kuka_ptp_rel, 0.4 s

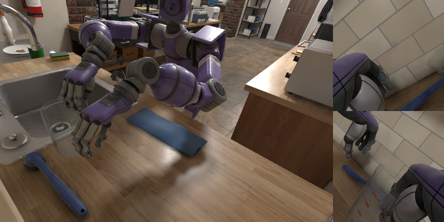R joints 128 12 -91 78 -129 51 -123, 676 109 118, 33 15 -93, 84 40 36, 0, tips 15 38 124, 21 52 125, 4 52 125, -13 60 121. L joints 102 38 -45 76 34 -66 33, 748 280 125, 37 5 -93, -92 -12 -37, 36, tips 15 -22 124, 21 -72 125, 4 -73 126, -12 -73 121. Torso joints 360. Camera 912 606 472, -67 -48 -56, -64 76 11

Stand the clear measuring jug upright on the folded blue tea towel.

R: PTP_REL {A1 2.64, A2 2.47, A3 1.22, A4 5.00, A5 1.74, A6 3.27, A7 0.74}
L: PTP_REL {A1 -0.02, A2 0.04, A3 0.01, A4 0.13, A5 -0.01, A6 -0.06, A7 0.05}
L: GRIP(35.2)
L: SET_index({index_x 0.0, index_y 1.0, index_z 0.0})
L: SET_middle({middle_x 0.0, middle_y 1.0, middle_z -1.0})
